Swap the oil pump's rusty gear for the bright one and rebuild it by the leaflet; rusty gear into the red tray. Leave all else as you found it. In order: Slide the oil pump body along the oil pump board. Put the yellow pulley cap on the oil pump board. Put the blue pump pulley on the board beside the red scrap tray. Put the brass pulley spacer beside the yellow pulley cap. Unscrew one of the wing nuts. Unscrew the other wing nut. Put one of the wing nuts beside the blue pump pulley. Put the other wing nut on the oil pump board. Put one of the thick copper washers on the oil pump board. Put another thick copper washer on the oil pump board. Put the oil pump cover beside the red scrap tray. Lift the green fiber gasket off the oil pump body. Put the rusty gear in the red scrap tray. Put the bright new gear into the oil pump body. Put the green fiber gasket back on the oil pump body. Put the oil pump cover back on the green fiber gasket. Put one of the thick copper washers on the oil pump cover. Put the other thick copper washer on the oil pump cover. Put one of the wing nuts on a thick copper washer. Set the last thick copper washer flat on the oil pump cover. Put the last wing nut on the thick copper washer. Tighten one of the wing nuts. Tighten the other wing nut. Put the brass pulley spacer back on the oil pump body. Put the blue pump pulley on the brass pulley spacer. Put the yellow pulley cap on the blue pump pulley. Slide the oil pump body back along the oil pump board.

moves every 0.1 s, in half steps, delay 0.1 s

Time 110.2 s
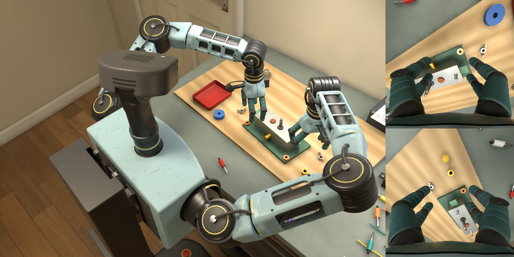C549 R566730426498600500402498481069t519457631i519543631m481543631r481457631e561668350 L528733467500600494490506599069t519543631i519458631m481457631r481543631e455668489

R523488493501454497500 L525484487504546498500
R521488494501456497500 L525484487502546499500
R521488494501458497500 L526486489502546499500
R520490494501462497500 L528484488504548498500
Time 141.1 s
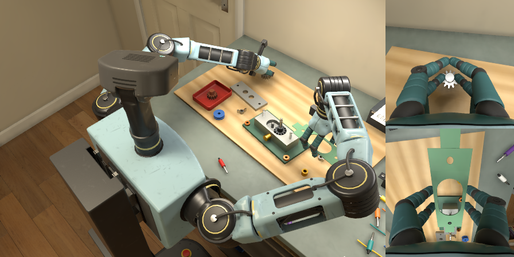C549 R571728424500600500418500443053t519466631i519536631m481535631r481465631e561670348 L550749542550564559576500435000t519506630i519493630m481484631r481516631e451687495

Lt500499500i500503499m500505499r500495499
Lt500499500
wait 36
L499494498
L499488498
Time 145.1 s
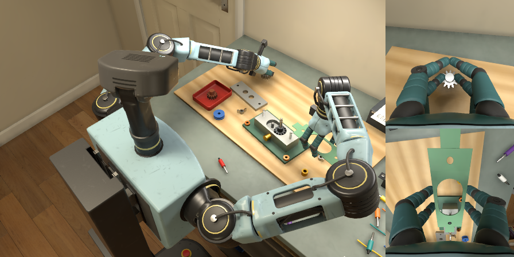C549 R571728424500600500418500443053t519466631i519536631m481535631r481465631e561670348 L550749542550564559576500435000t519506631i519493630m481484631r481516631e451687495

L499478498
L495470494
L488468477e492474502
L480470456e480472506
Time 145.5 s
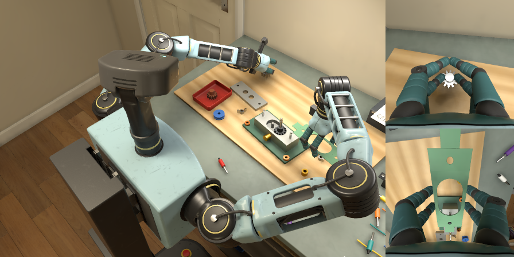C549 R571729424500600500418500443053t519466631i519536631m481535631r481465631e561670348 L549746542550564559576500435000t519506631i519493630m481484631r481516631e450686496

L469478426e471470508
L458486400
L450490384
L447492379
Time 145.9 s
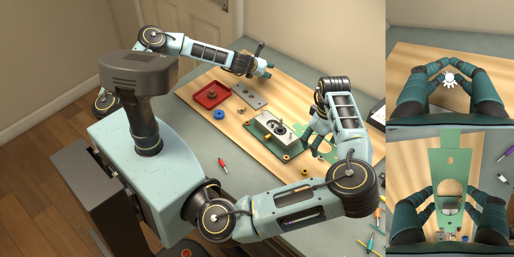C549 R571728424500600500418500443053t519466631i519536631m481535631r481465631e561670348 L544742529550564559576500435000t519506631i519493630m481484631r481516631e445681497

L450492380
L454496389
L466504416
L477514447e505496497
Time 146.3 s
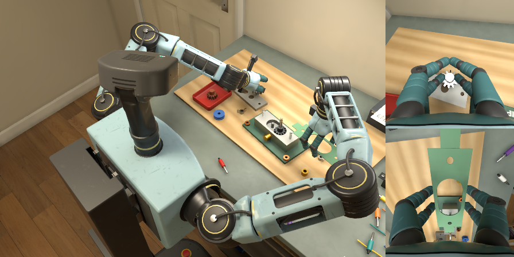C549 R571728424500600500418500443053t519466631i519536631m481535631r481465631e561670348 L536741509550563559576500435000t519506631i519493630m481484631r481516631e440678499

L488514472
hold
L497502495
hold
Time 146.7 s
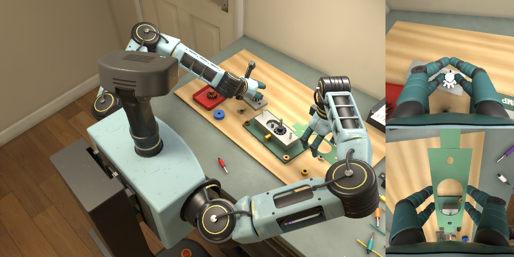C549 R571729424500600500418500443053t519466631i519536631m481535631r481465631e561670348 L534743505550564559576500435000t519506631i519493630m481484631r481516631e441678498

hold
L499504498
L500510500
L498514501498498501500
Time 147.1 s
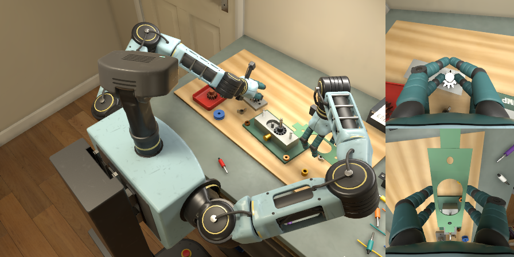C549 R571728424500600500418500443053t519466631i519536631m481535631r481465631e561670348 L534744505550564559576500435000t519506631i519493630m481484631r481516631e441678498

L497514499r500495498
Lt500503500i500498500m500502499r500498499
Lt500511501i500490501m500497500r500503500
Lt500515501i500485501m500494500r500506500
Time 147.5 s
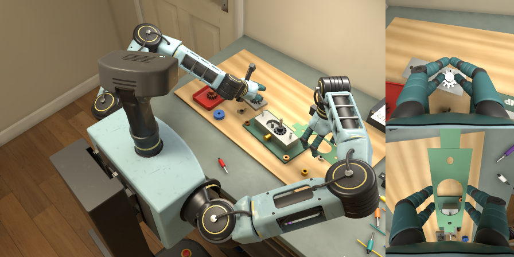C549 R571728424500600500418500443053t519466631i519536631m481535631r481465631e561670348 L534746505549565559577500436000t519508631i519492631m481483631r481517631e442679498

Lt500513500i500487500m500494500r500507500
Lr500505500
Lr500502500
Li500498500
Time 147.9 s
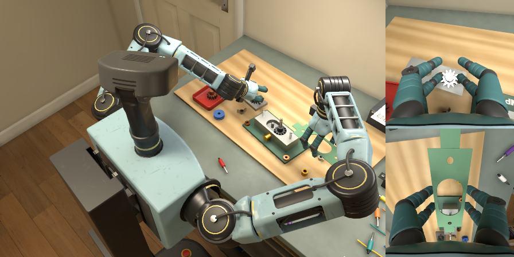C549 R571728424500600500418500443053t519466631i519536631m481535631r481465631e561670348 L534746505549565559577500436029t519523631i519478631m481477631r481523631e442679498

hold
L499490498
L499480498
L497464499
L498454501
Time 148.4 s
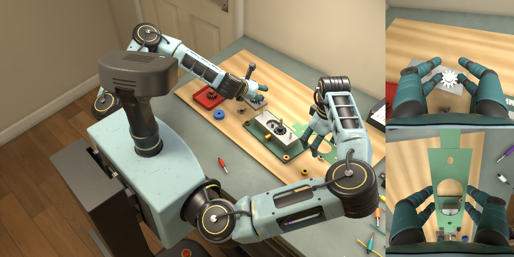C549 R571729424500600500418500443053t519466631i519536631m481535631r481465631e561670348 L535744505549565559577500436030t519523631i519477631m481477631r481523631e442679498

L498456501494492505500
L499466503485484510500
L499482503477478516500
L500492504473474518500
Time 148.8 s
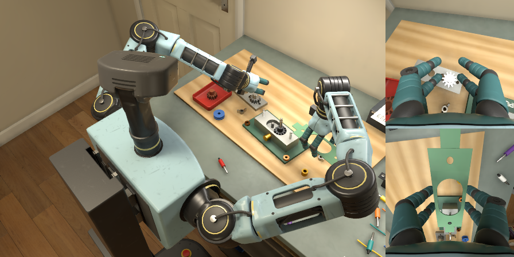C549 R571728424500600500418500443053t519466631i519536631m481535631r481465631e561670348 L534738506542571557581500442030t519523631i519477631m481477631r481523631e442675497

L499498503472472519500
L499500503469472518500
L499500503468472516500
L498500505467472515500
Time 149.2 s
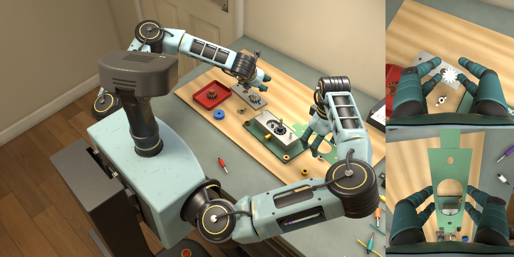C549 R571729424500600500418500443053t519466631i519536631m481535631r481465631e561670348 L534738506526582550589500454030t519523631i519477631m481477631r481523631e446675496

L498500505467472515500
L498500505468472512500
L497502504467472510500
L497502504466472508500
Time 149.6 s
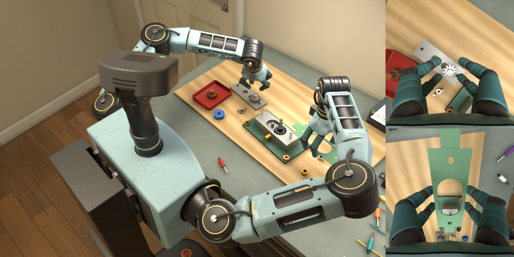C549 R571728424500600500418500443053t519466631i519536631m481535631r481465631e561670348 L534739507512593536595500469030t519523631i519477631m481477631r481523631e451677494

L497502504466472508500
L498502505465472507500
L496502506466472504500
L496506506466472504500
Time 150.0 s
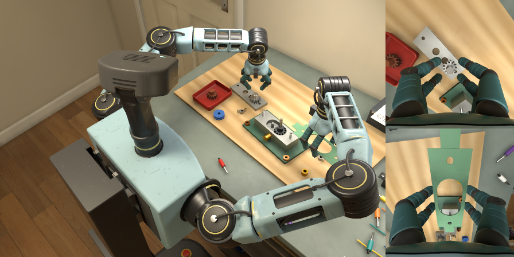C549 R571728424500600500418500443053t519466631i519536631m481535631r481465631e561670348 L534739508502598517599500486030t519523631i519477631m481477631r481523631e455679492

L496512505471478501500
L497518504478482500500
L496514502
hold
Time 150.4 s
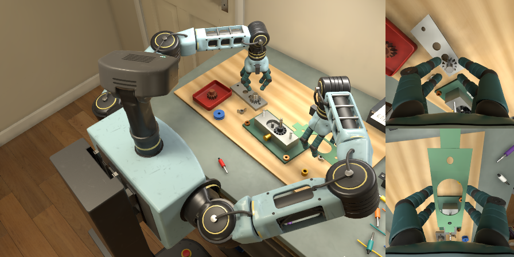C549 R571728424500600500418500443053t519466631i519536631m481535631r481465631e561670348 L533742508500600501600500499030t519523631i519477631m481477631r481523631e458683491

L497502499
L497500499500500500500
hold
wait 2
L496512497
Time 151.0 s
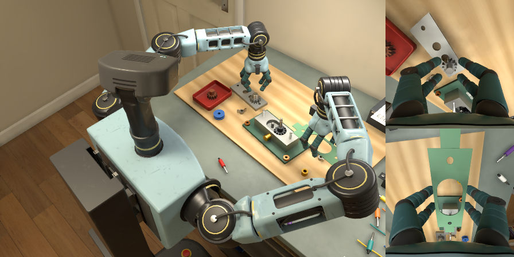C549 R571728424500600500418500443053t519466631i519536631m481535631r481465631e561670348 L533742509500600500600500500030t519523631i519477631m481477631r481523631e458684491

L496526497500502500500
L497538499
L499536498500502500500
L499524498
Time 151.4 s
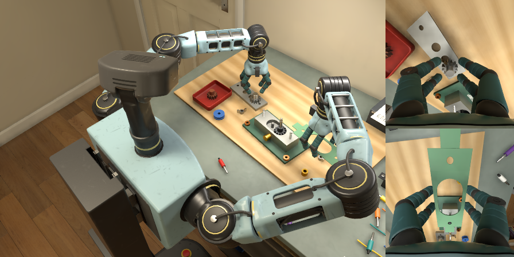C549 R571728424500600500418500443053t519466631i519536631m481535631r481465631e561670348 L533746508500600500600500499030t519523631i519477631m481477631r481523631e458686491

hold
hold
Lt500495500i500505500m500505500r500495500
L497500499
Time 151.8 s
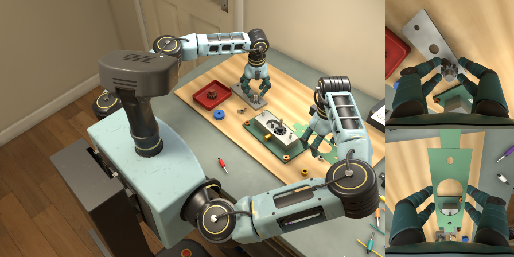C549 R571728424500600500418500443053t519466631i519536631m481535631r481465631e561670348 L533749508500600500600500499030t519523631i519477631m481477631r481523631e459687491

Li500505500m500505500r500495500
Lt500495500i500505500m500505500r500495500
Li500505500m500505500r500495500
Lt500495500i500505500m500502500r500495500
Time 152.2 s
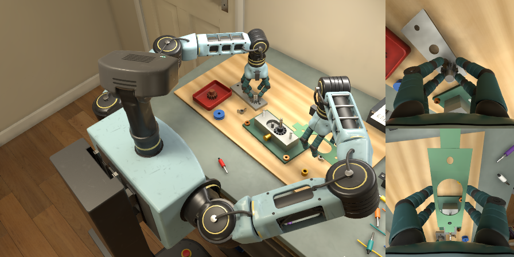C549 R571728424500600500418500443053t519466631i519536631m481535631r481465631e561670348 L533749508500600500600500499019t519517631i519483631m481482631r481517631e459687491

Lt500495500i500505500m500500499r500499500
Lt500495500i500505500m500500499
Lt500495500i500505500r500500499
Lt500495500i500505500
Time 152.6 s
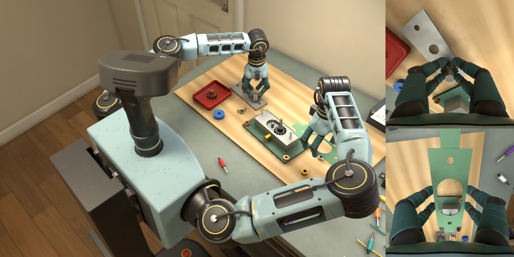C549 R571729424500600500418500443053t519466631i519536631m481535631r481465631e561670348 L533749508500600500600500499006t519511631i519488631m481482631r481516632e459687491

Lt500495500i500505500
Lt500498500i500503500r500499500
Lt500498499i500504498m500505499r500493498
Lt500495497i500510495m500511497r500488496
Lt500491495i500515492m500516494r500483493
L497492499t500497498i500505497m500507497r500493497
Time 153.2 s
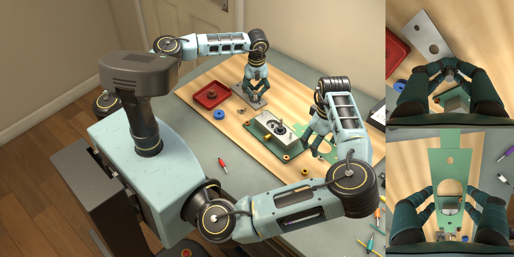C549 R571728424500600500418500443053t519466631i519536631m481535631r481465631e561670348 L533749508500600500600500499000t519506631i519494631m481483631r481515631e459687491

L497486499t500500499i500502499m500504499r500496499
L497476499i500501499
L497468495
L501454475500490500500t500499500r500495498
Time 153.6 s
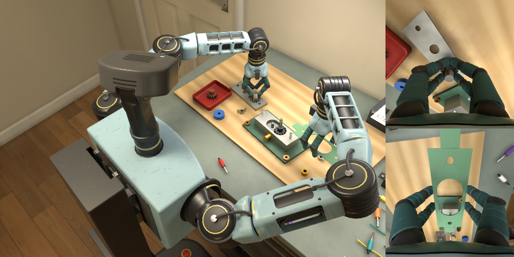C549 R571729424500600500418500443053t519466631i519536631m481535631r481465631e561670348 L533748509500600500600500499000t519507630i519494630m481483631r481516631e458686491

L507442452500480500500i500502499
L511432425500468500500e510460488
L513428408500462500500t500498499i500503499
L515430398500458500500
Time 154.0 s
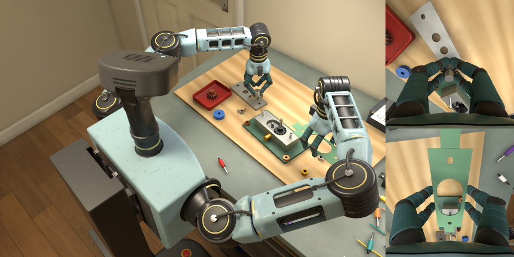C549 R571728424500600500418500443053t519466631i519536631m481535631r481465631e561670348 L535739502500600500600500509000t519507630i519493630m481483631r481515631e458682491

L516436395498456501500
L518446394498454501500
L517454397498454501500
L516468400498456501500
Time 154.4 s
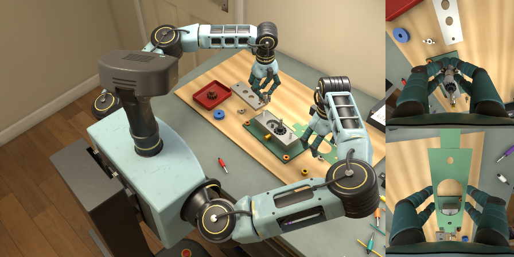C549 R571728424500600500418500443053t519466631i519536631m481535631r481465631e561670348 L538728485500600501594500533000t519507630i519493630m481483631r481515631e461675487

L513484408498460501500
L508524433497472499500
L504558460499482498500
L501570484
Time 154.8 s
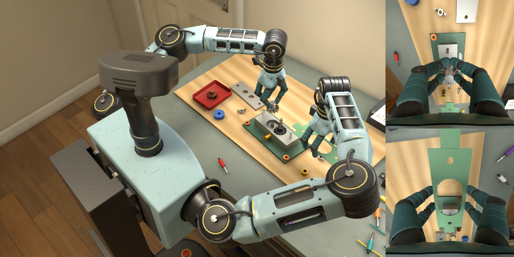C549 R572728424500600500418500443053t519466631i519536631m481535631r481465631e561670348 L541726470500600500584500555000t519507630i519493630m481483631r481515631e465672483

L497560495
L497534499
hold
L497502499
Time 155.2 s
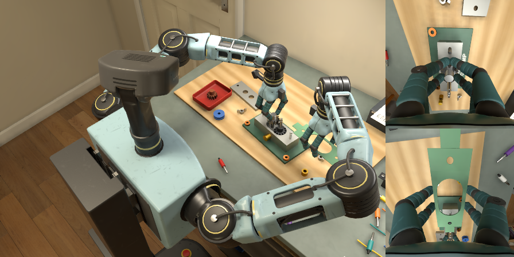C549 R572729424500600500418500443053t519466631i519536631m481535631r481465631e561670348 L541736468500600500582500558000t519507630i519493630m481483631r481515631e466677484

hold
hold
hold
hold
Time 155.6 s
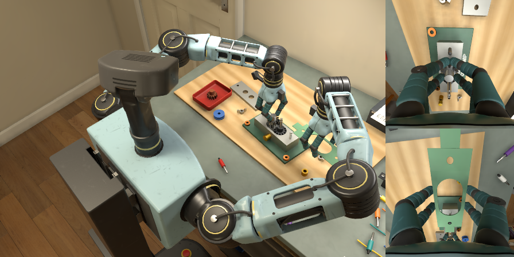C549 R572728424500600500418500443053t519466631i519536631m481535631r481465631e561670348 L541737467500600500582500558000t519507630i519493630m481483631r481515631e466677484

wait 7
L496502500500496500500
L496508500500494500500
L496512500500494500500
L497516499500496500500
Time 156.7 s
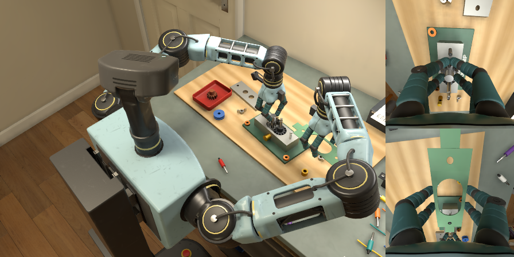C549 R572729424500600500418500443053t519466631i519536631m481535631r481465631e561670348 L541738468500600500580500559000t519507630i519493630m481483631r481515631e466677484

L497520499
L497524499
L497522499
L497518499
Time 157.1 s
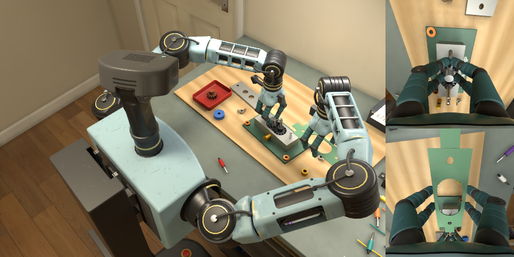C549 R572729424500600500418500443053t519466631i519536631m481535631r481465631e561670348 L541742468500600500580500560000t519507630i519493630m481483631r481515631e466679484

Lt500503501i500498500m500502499r500498499
Lt500510501i500490501m500498500r500504500
Lt500515501i500485501m500495500r500507500
Lt500513500i500486501m500494500r500507500
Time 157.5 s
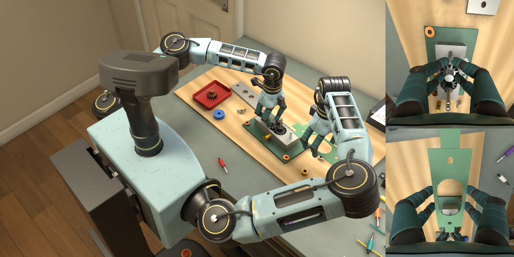C549 R572729424500600500418500443053t519466631i519536631m481535631r481465631e561670348 L541743467500600500580500560008t519513631i519488631m481482631r481517631e466680484

Lt500507500i500491500m500496500
hold
hold
L497498499
L497488499
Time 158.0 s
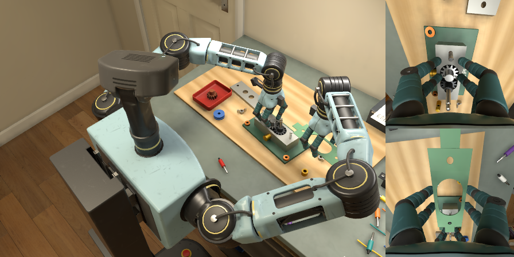C549 R572729424500600500418500443053t519466631i519536631m481535631r481465631e561670348 L541743468500600500580500560029t519523631i519477631m481477631r481523631e466680484

L497474499
L497466499
L497464499
L497474499
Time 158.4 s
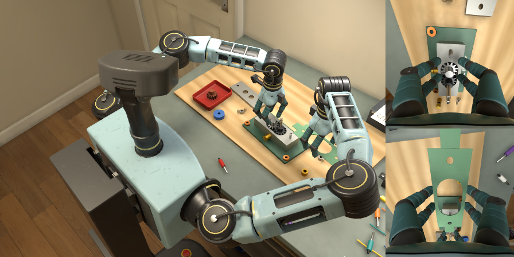C549 R572729424500600500418500443053t519466631i519536631m481535631r481465631e561670348 L541739467500600500580500560029t519523631i519477631m481477631r481523631e466679484

hold
hold
hold
R489498513 L495486507t500506500i500494500m500494500r500506500
R475496531 L492474520t500518500i500482500m500482500r500518500
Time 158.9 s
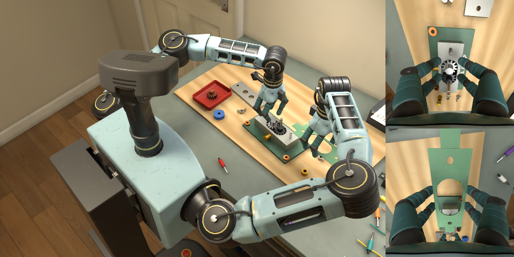C549 R572729424500600500418500443053t519466631i519536631m481535631r481465631e561670348 L541737467500600500580500560029t519523631i519477631m481477631r481523631e466677484

R457494560 L483474554500502500500t500519500i500481500m500481500r500519500
R438492586500498500500 L470486587r500514500
R426492605 L463504616500504500500
R421492613e461494612 L459520627e458512533
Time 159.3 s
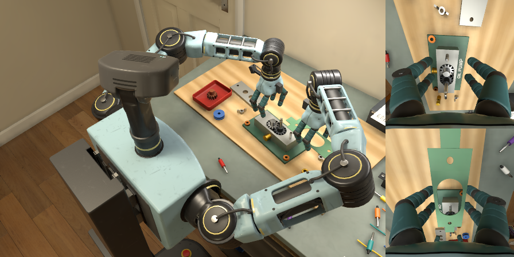C549 R566728432500600500418500443053t519466631i519536631m481535631r481465631e560669356 L539734475500600500580500560065t519541631i519460631m481460632r481540631e463676486

R419494614502498499500 L459536627500504500500
R422500610 L461550621500504500500
R436522589502498499500 L463558616
R452548565 L464560609502504499500
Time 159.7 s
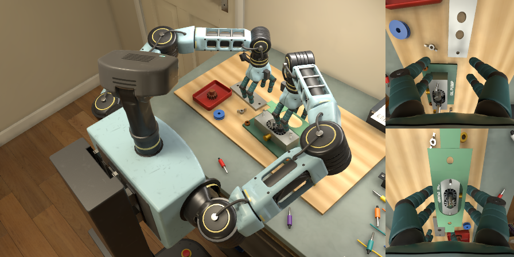C549 R553727452500600499418499442053t519466631i519536631m481535631r481465631e552668375 L533739496500600499582501558069t519543631i519457631m481457631r481543631e456679492

R474560536 L473554583
R487556514 L484544551
R496536500 L493528522
R500516496
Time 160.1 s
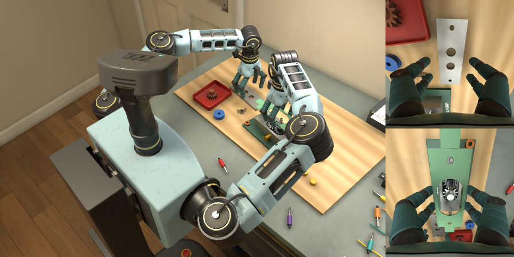C549 R547737461500600499419499442053t519466631i519536631m481535631r481465631e548674384 L528749513500600499583500556069t519543631i519457631m481457631r481543631e453685494

hold
hold
hold
R498504496 L498514496
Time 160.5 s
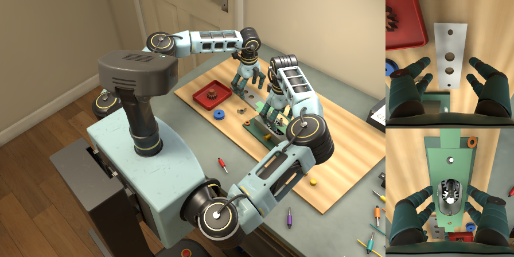C549 R547738461500600500419500442053t519466631i519536631m481535631r481465631e548674384 L527750513500600500583500556069t519543631i519457631m481457631r481543631e453686494

R497508495502500499500 L500528496
R497514495 L500538496
R498518496 L500536496t500495500i500505500m500504500r500495500
R498522496 L498524496
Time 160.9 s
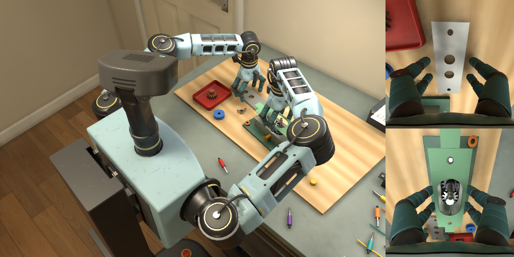C549 R546740460500600500419501442053t519466631i519536631m481535631r481465631e549674384 L528755513500600500583500556069t519543631i519457631m481457631r481543631e454687494

R498526496 Lt500495500i500505500m500504500
R498528496t500500501 L498502496t500495500i500505500m500505500r500495500
R499528498 Lt500495500i500505500r500495500
R499526498t500501500 Lt500495500i500505500m500505500r500495500
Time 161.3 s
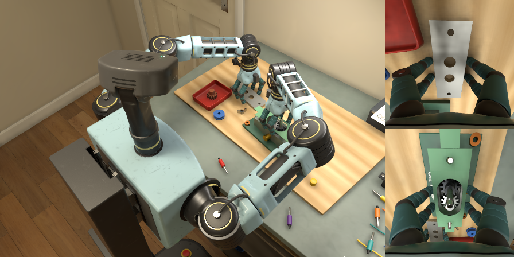C549 R546744460500600500419501442054t519465631i519536631m481535631r481465631e549676384 L528757513500600500583500556057t519536631i519462631m481461631r481537631e454689494

R499522498t500501500m500499500r500501500 Lt500501500i500505500m500505500r500495500
R501514497i500499500r500501500 Lt500501500i500501500r500500499
Rt500499500i500501500m500501500r500499500 Lt500495499i500506499m500506499r500494499
Rt500497500i500503500m500503500r500497500 Lt500488498i500516497m500516497r500484497
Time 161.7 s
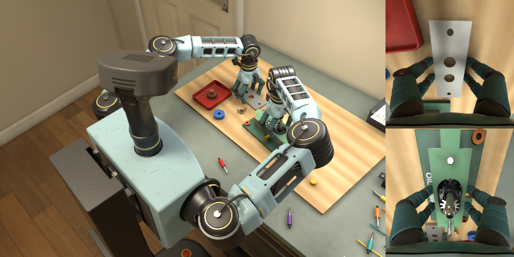C549 R546748460500600500419501442055t519465632i519537631m481536631r481464631e549678384 L528757513500600500583500556056t519536631i519464631m481463631r481536631e454689494

Rt500495500i500505500m500505500r500495500 Lt500482496i500526494m500525494r500474494
Rt500493500i500507500m500507500r500494500 Li500527494m500526494r500474494
Ri500504500m500505500r500495500 Lm500526494
hold
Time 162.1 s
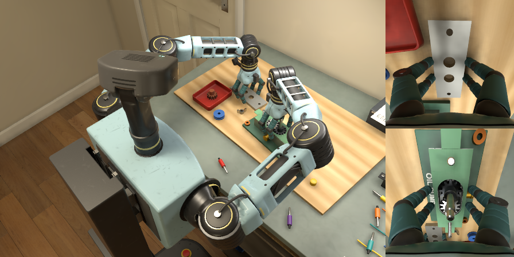C549 R547748460500600500419501442067t519459632i519542631m481541631r481459631e549679384 L528757513500600500583500556052t519533630i519465631m481465631r481533631e454689494

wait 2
R498496496
R498486496
R499474498
R499466498
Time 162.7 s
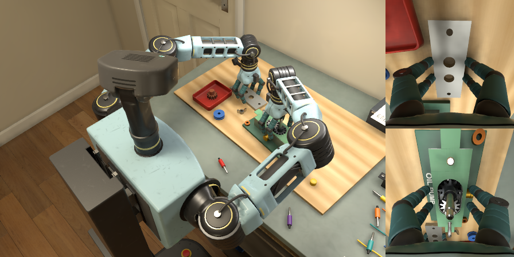C549 R546747460500600500419501442069t519457632i519543631m481543631r481457631e549678384 L528757513500600500583500556052t519533630i519465631m481465631r481533631e454689494

R499464498
R498472496 L499494498
L499488498
L499478498
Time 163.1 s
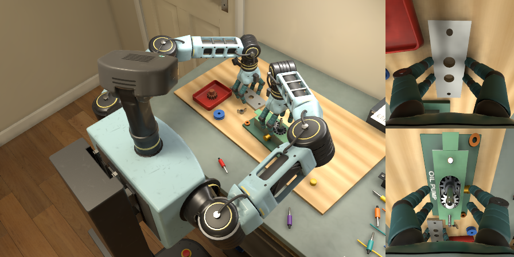C549 R546742460501600500419501442069t519457632i519543631m481543631r481457631e549676384 L528757513500600500583500556052t519533630i519465631m481465631r481533631e454689494

L497466495
L490444489
L484422481
L471406470
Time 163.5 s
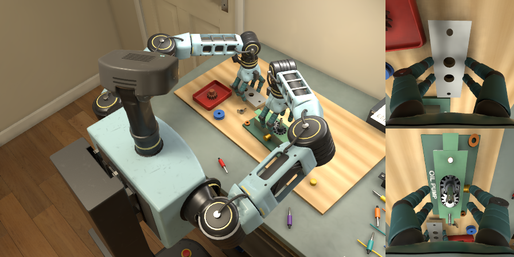C549 R546741460500600500419501442069t519457632i519543631m481543631r481457631e549675384 L527753512500600500583500556052t519533630i519465631m481465631r481533631e453687495

L461400459
L455402456501500502500
L455410456e458454506
L465428462
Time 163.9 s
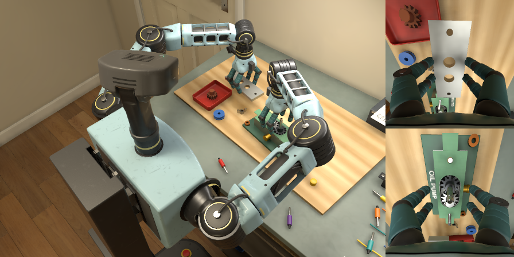C549 R546741460500600500419500442069t519457632i519543631m481543631r481457631e549675384 L522737507501600500582499557052t519533630i519465631m481465631r481533631e445679497

L475448473
R501500497 L486470485
hold
L497492495
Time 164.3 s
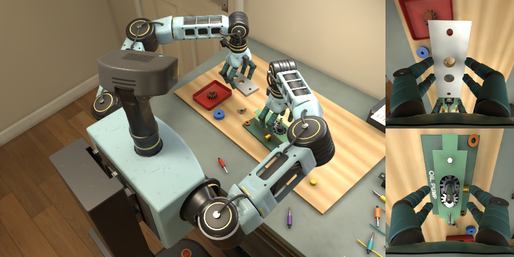C549 R546741460500600500419501442069t519457632i519543631m481543631r481457631e549675384 L517727502500600501583499556052t519533630i519465631m481465631r481533631e440674497

hold
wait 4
R500498496 L500498496
hold
hold
